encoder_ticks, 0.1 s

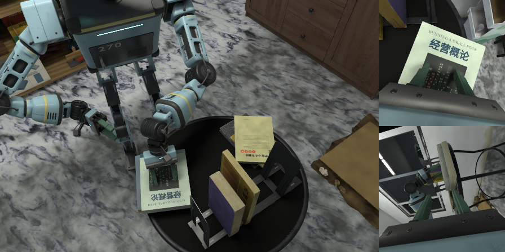R joints 67 57 -111 123 -84 -63 31, 363 -146 65, 84 54 -1, 0 -1 -100, 50. L joints 88 3 -65 68 32 -80 -129, 644 -8 72, 44 -4 -90, -10 -100 0, 60. Torso joints 374. Base. Camera 1188 -82 1100, -57 19 -80, 35 94 -3
2805,2697,783,3449,1091,1333,2401,50,3047,2082,1309,2827,2410,1139,579,60,374,0,0,2048

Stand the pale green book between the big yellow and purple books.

2805,2665,781,3442,1121,1308,2373,58,3016,2107,1296,2900,2401,1106,613,60,373,0,0,2048
